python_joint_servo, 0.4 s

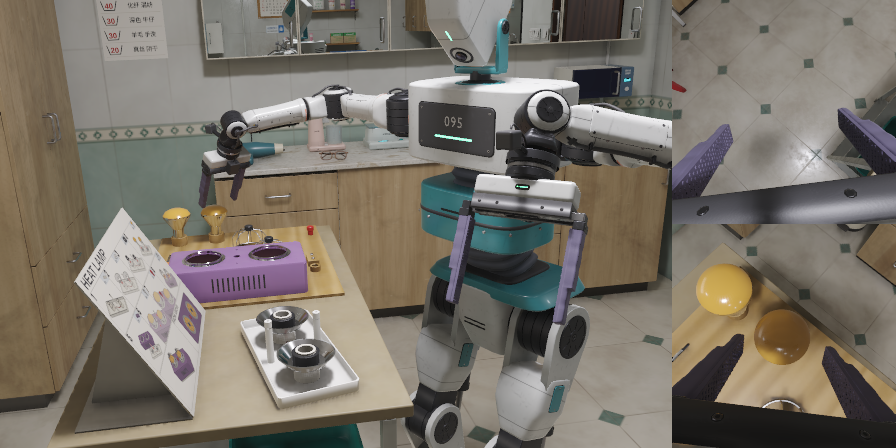R joints 89 101 -95 84 -116 75 75, 297 -776 145, 3 -46 -89, -100 -6 0, 95. L joints 94 77 -78 118 -109 89 60, 490 403 269, 47 18 -86, 35 -94 0, 128. Torso joints 385. Base. Camera 1114 874 625, -57 -76 -30, -79 61 -4
right.servo_j([1.546, 1.761, -1.665, 1.464, -2.022, 1.301, 1.305])
right.gripper.move(0.095)
left.servo_j([1.636, 1.339, -1.359, 2.061, -1.894, 1.548, 1.048])
left.gripper.move(0.128)
torso.move(0.385)
base.move(0.000, 0.000, 0.000)

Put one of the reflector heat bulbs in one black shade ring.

right.servo_j([1.493, 1.704, -1.732, 1.351, -1.997, 1.171, 1.307])
